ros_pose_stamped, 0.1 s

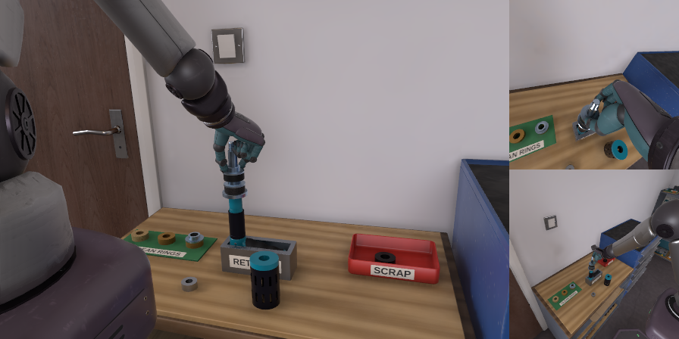R 596 7 241, 24 29 -93, 76 -65 0, 14, tips 15 27 124, 16 67 126, 7 44 64, -10 41 57, -21 41 52. Base. Camera -117 -279 466, 90 31 -30, 31 -95 -5
pose: {position: {x: 0.5958, y: 0.0075, z: 0.2411}, orientation: {x: -0.891, y: -0.411, z: -0.174, w: 0.080}}
gripper: {position: 0.0135}
thumb: {thumb_x: 0.0154, thumb_y: 0.0267, thumb_z: 0.1243}
index: {index_x: 0.0159, index_y: 0.0667, index_z: 0.1257}
middle: {middle_x: 0.0067, middle_y: 0.0437, middle_z: 0.0639}
ring: {ring_x: -0.0096, ring_y: 0.0408, ring_z: 0.0573}
little: {little_x: -0.0213, little_y: 0.0409, little_z: 0.0520}
base: {forward: 0.0000, left: 0.0000, turn_left: 0.000}

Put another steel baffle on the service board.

pose: {position: {x: 0.5949, y: 0.0055, z: 0.2395}, orientation: {x: -0.891, y: -0.411, z: -0.174, w: 0.080}}
gripper: {position: 0.0000}
thumb: {thumb_x: 0.0163, thumb_y: 0.0376, thumb_z: 0.1217}
index: {index_x: 0.0171, index_y: 0.0558, index_z: 0.1229}
middle: {middle_x: 0.0067, middle_y: 0.0447, middle_z: 0.0624}
ring: {ring_x: -0.0106, ring_y: 0.0418, ring_z: 0.0564}
little: {little_x: -0.0214, little_y: 0.0419, little_z: 0.0512}
base: {forward: -0.0002, left: 0.0001, turn_left: 0.000}
